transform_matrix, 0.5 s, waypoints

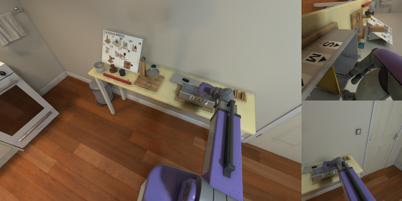R 721 -4 126, 73 -13 -67, 14 99 -3, 18, tips 15 31 122, 24 64 123, 6 64 123, -9 31 78, -18 32 69. Base. Head 16 53. Camera 27 191 818, 58 16 -80, 27 -96 0
matrix: -0.666 0.140 0.733 0.721 0.069 0.989 -0.127 -0.004 -0.743 -0.034 -0.669 0.126; gripper: 0.018; thumb: 0.015 0.031 0.122; index: 0.024 0.064 0.123; middle: 0.006 0.064 0.123; ring: -0.009 0.031 0.078; little: -0.018 0.032 0.069
base: 0.000 0.000 0.000
head: 0.278 0.925

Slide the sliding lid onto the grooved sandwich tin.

matrix: -0.665 0.140 0.734 0.721 0.069 0.990 -0.126 -0.005 -0.744 -0.033 -0.667 0.139; gripper: 0.022; thumb: 0.015 0.027 0.123; index: 0.023 0.071 0.124; middle: 0.006 0.061 0.122; ring: -0.009 0.032 0.078; little: -0.017 0.032 0.071
base: 0.000 0.000 -0.001
